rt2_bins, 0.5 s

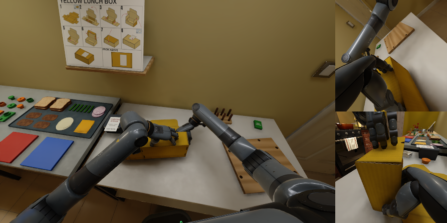R 464 -148 854, -56 12 -82, 19 98 2, 42, tips 17 18 123, 26 79 125, 6 75 124, -15 75 121. L 429 -39 970, 15 -3 -99, -1 100 -4, 96, tips 17 10 122, 28 -99 126, 6 -108 124, -18 -107 121. Base. Camera 127 -12 1503, 69 -10 -72, -15 -99 0

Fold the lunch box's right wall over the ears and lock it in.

0 118 122 132 130 150 136 167 128 132 128 128 128 127 128 124 128 129 123 128 128 128 128 128 128 128 36 128 128 128 128 126 127 128 129 129 128 128 128 128 128 128
